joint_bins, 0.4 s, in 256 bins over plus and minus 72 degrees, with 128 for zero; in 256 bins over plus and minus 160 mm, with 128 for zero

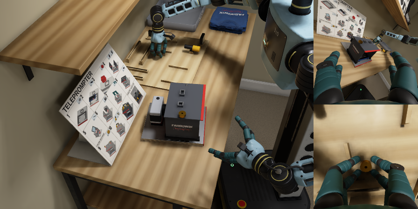R joints 62 59 -78 62 83 -73 -61, 512 -469 26, 0 0 -100, 45 89 1, 22, tips 19 -19 131, 19 19 131, -19 20 131, -19 -19 131. L joints 87 124 -120 125 -13 54 -173, 314 291 214, 48 -85 -20, -68 -51 53, 112, tips 19 66 131, 19 -66 131, -19 -66 131, -19 66 131. Torso joints 703. Base. Camera 521 958 1024, 1 -72 -69, -100 3 -5

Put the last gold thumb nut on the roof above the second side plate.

128 128 128 127 128 128 129 13 128 134 128 128 123 128 128 123 128 128 134 128 128 128 128 128 128 128 128 255 128 128 128 128 128 128 128 128 128 128 128 128 128 128 128 128
